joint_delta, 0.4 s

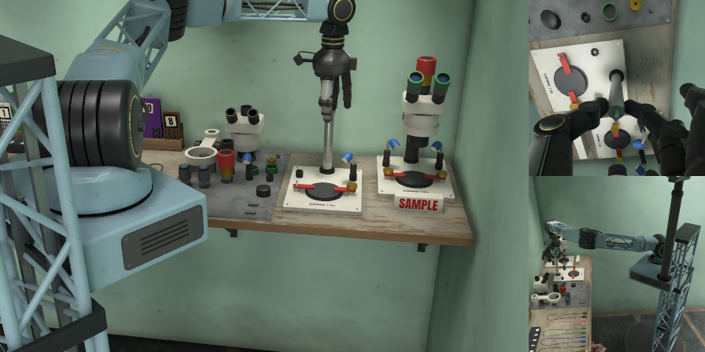R joints -48 79 -79 68 -104 -84 134, 869 234 192, 0 0 -100, 88 47 0, 18, tips 0 -23 175, 30 95 176, 0 19 177, -30 95 177. Torso joints 604. Base. Camera -305 -753 717, 62 66 -43, 73 -69 -1

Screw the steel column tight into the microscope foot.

R497528453501549469701485t500520492i500500500m500471486r500500500 T499 B500500500
